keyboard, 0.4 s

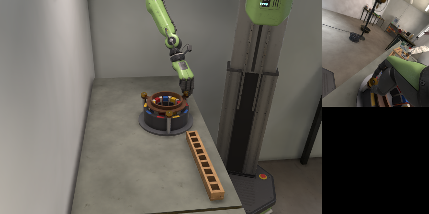R 124 610 1187, 2 100 0, 42 0 -91, 10, tips 11 30 125, 21 65 126, 6 45 69, -10 42 62. Base. Camera 725, 1 50 86, 100 -2 0

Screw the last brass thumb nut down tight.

> z3 thumb -5 -22 6 index -5 23 7
